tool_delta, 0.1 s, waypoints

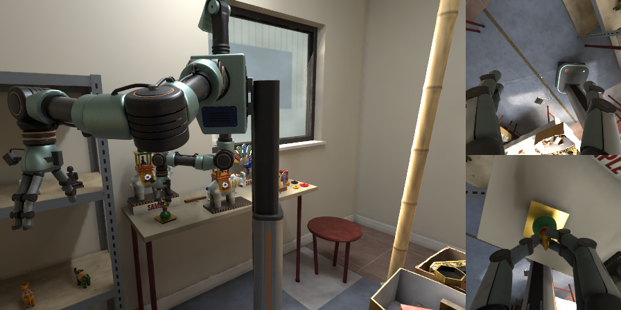R -361 464 1246, 0 100 0, 40 0 91, 9, tips 0 -13 145, 12 12 146, -12 14 147. L -422 212 558, -1 100 1, 7 -1 100, 126, tips 0 75 145, 12 -74 147, -12 -74 147. Base. Camera 550, 0 17 98, 100 2 0

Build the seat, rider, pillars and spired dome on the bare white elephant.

R500500502500500536491t500515493i500491496m500487495 L500501500501499500500 B500500500
